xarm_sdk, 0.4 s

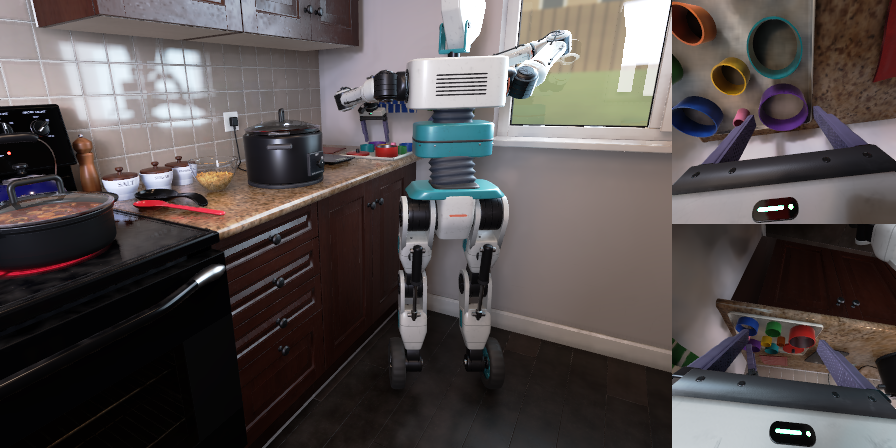R 367 -8 1084, 32 56 -77, -87 50 0, 128. L 672 242 966, 29 -17 -94, 50 87 0, 108. Base. Camera -1555 357 1226, 95 5 -31, 4 -100 -3
right.set_servo_cartesian([367.4, -8.2, 1084.2, 179.8, 39.9, -120.1])
right.set_gripper_position(850)
left.set_servo_cartesian([672.0, 242.3, 966.3, -179.9, 19.9, 150.1])
left.set_gripper_position(717)
base.move(0.0, 0.0, 0.0)

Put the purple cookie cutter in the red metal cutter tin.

left.set_servo_cartesian([675.7, 241.2, 951.2, -180.0, 20.0, 150.1])
base.move(-0.1, 0.0, 0.0)
